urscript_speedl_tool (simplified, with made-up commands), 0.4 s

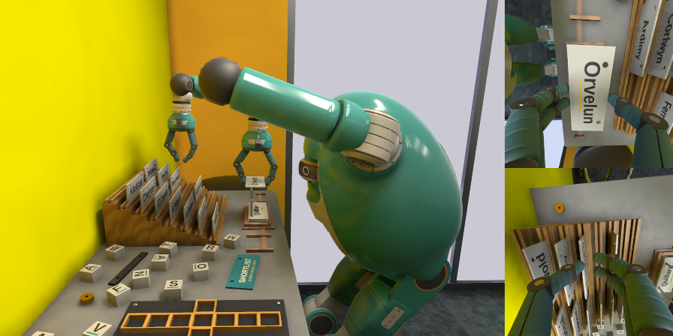R -236 249 1146, -5 100 -3, 100 5 0, 12, tips 0 -15 145, 12 13 147, -12 14 147. L 7 290 1016, -4 100 -1, -100 -4 1, 55, tips 0 37 145, 12 -35 147, -12 -35 147. Base. Camera 414, 0 24 97, 100 1 0

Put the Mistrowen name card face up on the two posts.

right: speedl(in_tool([0.004, -0.018, 0.031, 0.24, 0.05, -0.04]), a=5)
right: rq_move(231)
right: set_thumb([0.000, 0.000, 0.000])
right: set_index([0.000, 0.000, 0.000])
right: set_middle([0.000, 0.000, 0.000])
left: speedl(in_tool([-0.001, -0.017, 0.041, 0.08, 0.00, -0.01]), a=5)
left: rq_move(149)
left: set_thumb([0.000, -0.004, 0.001])
left: set_index([0.000, 0.000, 0.000])
left: set_middle([0.000, 0.000, 0.000])
set_base([0.000, 0.000, 0.000])
